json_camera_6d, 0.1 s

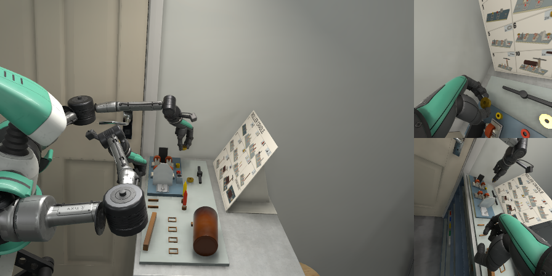R -260 146 1421, -10 93 35, 50 -26 83, 11, tips 18 28 106, 17 66 108, 6 43 74, -9 40 66, -21 39 59. L -97 34 1784, -10 93 36, -52 26 -81, 20, tips 15 -28 124, 24 -62 126, 6 -64 126, -10 -42 56, -22 -42 51. Base. Camera 1648, 10 -93 -35
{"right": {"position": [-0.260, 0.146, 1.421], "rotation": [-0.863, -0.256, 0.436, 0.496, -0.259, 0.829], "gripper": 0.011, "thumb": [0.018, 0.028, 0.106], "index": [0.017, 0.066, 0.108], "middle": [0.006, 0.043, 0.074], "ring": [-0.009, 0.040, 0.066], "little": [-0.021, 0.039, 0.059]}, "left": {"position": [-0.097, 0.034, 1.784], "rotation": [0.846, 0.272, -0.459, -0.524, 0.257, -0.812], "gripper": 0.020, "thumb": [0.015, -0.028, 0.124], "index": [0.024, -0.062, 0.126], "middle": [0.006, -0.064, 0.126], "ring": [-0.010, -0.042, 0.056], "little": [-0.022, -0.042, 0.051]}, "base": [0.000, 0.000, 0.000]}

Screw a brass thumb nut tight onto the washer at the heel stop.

{"right": {"position": [-0.260, 0.146, 1.421], "rotation": [-0.863, -0.255, 0.437, 0.496, -0.258, 0.829], "gripper": 0.011, "thumb": [0.018, 0.028, 0.106], "index": [0.017, 0.065, 0.108], "middle": [0.006, 0.044, 0.074], "ring": [-0.009, 0.040, 0.066], "little": [-0.021, 0.039, 0.059]}, "left": {"position": [-0.133, 0.014, 1.803], "rotation": [0.748, 0.310, -0.587, -0.656, 0.209, -0.725], "gripper": 0.005, "thumb": [0.016, -0.041, 0.122], "index": [0.023, -0.054, 0.124], "middle": [0.006, -0.059, 0.124], "ring": [-0.010, -0.043, 0.056], "little": [-0.021, -0.041, 0.051]}, "base": [0.000, 0.000, 0.000]}
